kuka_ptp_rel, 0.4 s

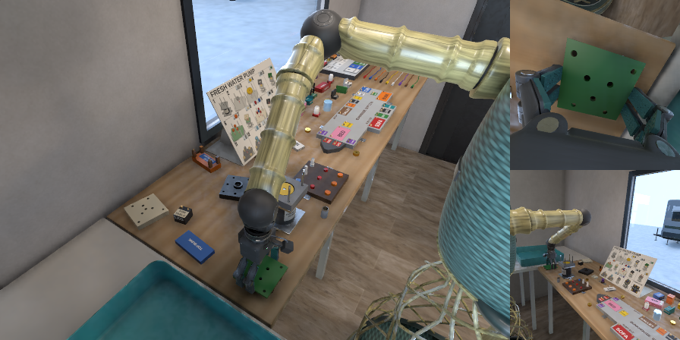R joints 97 -2 59 103 -89 -58 -75, 535 230 21, 0 0 -100, 4 100 0, 103. Torso joints 712. Base. Camera 283 644 744, 41 -66 -63, -85 -53 0

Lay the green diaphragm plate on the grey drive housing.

PTP_REL {A1 4.96, A2 3.09, A3 4.51, A4 3.65, A5 4.66, A6 -3.69, A7 -1.44}
GRIP(93.0)
